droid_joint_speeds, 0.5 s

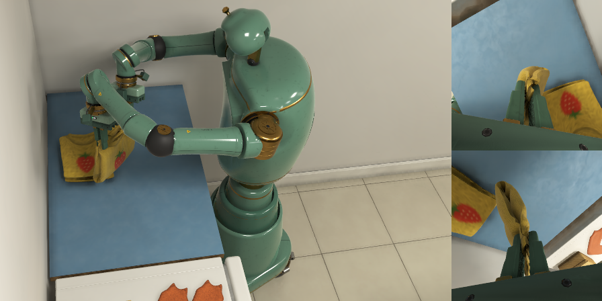R joints 81 15 -56 97 121 -119 56, 475 18 270, 1 41 -91, -86 48 20, 8. L joints 107 13 -92 68 145 -141 -14, 554 130 269, -5 30 -95, 84 -50 -20, 8. Torso joints 319. Base. Camera 448 1394 1620, -16 -66 -73, -99 12 10

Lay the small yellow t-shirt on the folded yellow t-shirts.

[0.00, -0.01, 0.00, -0.01, 0.00, 0.00, 0.00, 0.95, 0.00, 0.00, 0.00, 0.00, 0.00, 0.00, -0.01, 0.94, 0.000, 0.043, -0.041, -0.030]
